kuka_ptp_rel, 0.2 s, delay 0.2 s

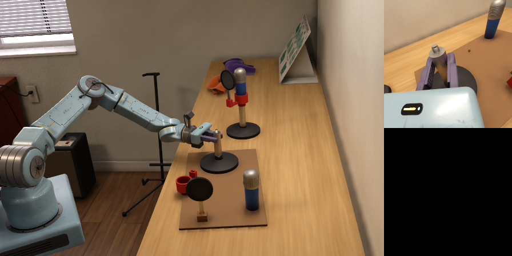R joints -53 78 -51 88 -79 53 -47, 695 72 115, 60 -80 0, -80 -60 0, 25. Torso joints 527. Base. Camera 167 -1253 851, 29 85 -43, 93 -36 -10

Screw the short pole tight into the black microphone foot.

PTP_REL {A1 -0.01, A2 -0.04, A3 0.02, A4 -0.11, A5 0.06, A6 0.10, A7 -0.20}
GRIP(12.6)
